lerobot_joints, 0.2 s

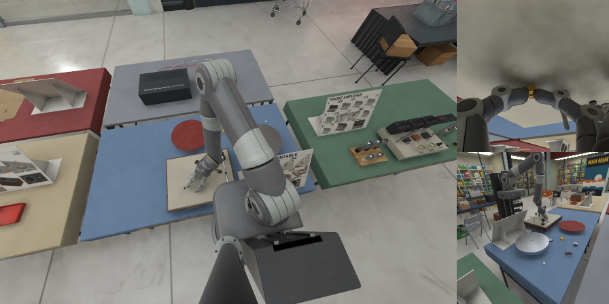R joints -17 61 12 133 -5 -36 -109, 366 271 84, 15 39 -91, -89 45 4, 7, tips 0 -18 158, 30 118 162, 0 12 160, -30 111 168. Torso joints 978. Base. Head -10 63. Camera 2 146 1027, 45 -8 -89, -17 -98 0
{"j1.pos": -17.3, "j2.pos": 60.5, "j3.pos": 12.5, "j4.pos": 132.9, "j5.pos": -4.7, "j6.pos": -36.0, "j7.pos": -108.8, "grip.pos": 5, "thumb_x.pos": 0.0, "thumb_y.pos": -18.4, "thumb_z.pos": 158.4, "index_x.pos": 30.3, "index_y.pos": 118.2, "index_z.pos": 162.2, "middle_x.pos": 0.0, "middle_y.pos": 12.0, "middle_z.pos": 160.1, "ring_x.pos": -30.3, "ring_y.pos": 111.2, "ring_z.pos": 167.7, "t1.pos": 977.6, "forward.pos": 0.0, "left.pos": 0.0, "turn_left.pos": 0.0, "pan.pos": -10.1, "tilt.pos": 63.0}

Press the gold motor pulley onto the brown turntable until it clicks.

{"j1.pos": -17.7, "j2.pos": 60.6, "j3.pos": 12.2, "j4.pos": 132.9, "j5.pos": -4.1, "j6.pos": -36.7, "j7.pos": -109.0, "grip.pos": 0, "thumb_x.pos": 0.0, "thumb_y.pos": -12.9, "thumb_z.pos": 155.2, "index_x.pos": 30.3, "index_y.pos": 110.4, "index_z.pos": 168.0, "middle_x.pos": 0.0, "middle_y.pos": 4.6, "middle_z.pos": 155.9, "ring_x.pos": -30.3, "ring_y.pos": 103.1, "ring_z.pos": 172.7, "t1.pos": 977.5, "forward.pos": 0.0, "left.pos": 0.0, "turn_left.pos": 0.0, "pan.pos": -10.1, "tilt.pos": 63.0}
